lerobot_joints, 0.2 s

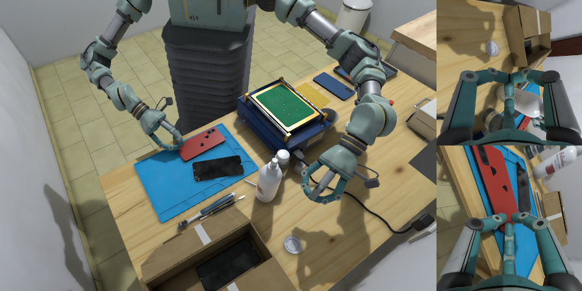R joints 40 37 -57 106 -116 46 -156, 501 -5 28, 29 83 -47, 91 -8 42, 10, tips 0 -13 147, 11 6 147, -11 6 146. L joints 59 59 -50 73 -100 61 -43, 665 411 125, 65 -42 -63, 58 -25 77, 5, tips 0 11 133, 9 -5 133, -8 -5 133. Torso joints 266. Camera 982 255 730, -57 -14 -81, -22 98 -2
{"right_j1.pos": 40.5, "right_j2.pos": 37.0, "right_j3.pos": -56.8, "right_j4.pos": 106.3, "right_j5.pos": -115.9, "right_j6.pos": 45.8, "right_j7.pos": -155.7, "right_grip.pos": 7, "right_thumb_x.pos": 0.0, "right_thumb_y.pos": -13.4, "right_thumb_z.pos": 146.6, "right_index_x.pos": 11.4, "right_index_y.pos": 6.0, "right_index_z.pos": 146.7, "right_middle_x.pos": -11.0, "right_middle_y.pos": 6.3, "right_middle_z.pos": 146.4, "left_j1.pos": 58.9, "left_j2.pos": 58.6, "left_j3.pos": -49.6, "left_j4.pos": 72.9, "left_j5.pos": -100.2, "left_j6.pos": 60.5, "left_j7.pos": -42.9, "left_grip.pos": 3, "left_thumb_x.pos": 0.0, "left_thumb_y.pos": 10.9, "left_thumb_z.pos": 132.6, "left_index_x.pos": 9.4, "left_index_y.pos": -5.0, "left_index_z.pos": 132.8, "left_middle_x.pos": -8.5, "left_middle_y.pos": -4.9, "left_middle_z.pos": 133.0, "t1.pos": 265.9}

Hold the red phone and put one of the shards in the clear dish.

{"right_j1.pos": 40.4, "right_j2.pos": 36.9, "right_j3.pos": -57.0, "right_j4.pos": 105.9, "right_j5.pos": -115.8, "right_j6.pos": 45.8, "right_j7.pos": -155.9, "right_grip.pos": 12, "right_thumb_x.pos": 0.0, "right_thumb_y.pos": -15.2, "right_thumb_z.pos": 147.5, "right_index_x.pos": 11.6, "right_index_y.pos": 6.2, "right_index_z.pos": 146.9, "right_middle_x.pos": -21.0, "right_middle_y.pos": 5.4, "right_middle_z.pos": 149.3, "left_j1.pos": 66.3, "left_j2.pos": 48.3, "left_j3.pos": -57.0, "left_j4.pos": 58.4, "left_j5.pos": -110.6, "left_j6.pos": 63.1, "left_j7.pos": -39.3, "left_grip.pos": 0, "left_thumb_x.pos": 0.0, "left_thumb_y.pos": 7.8, "left_thumb_z.pos": 130.3, "left_index_x.pos": 4.8, "left_index_y.pos": -2.6, "left_index_z.pos": 129.3, "left_middle_x.pos": -3.9, "left_middle_y.pos": -2.2, "left_middle_z.pos": 129.4, "t1.pos": 265.8}
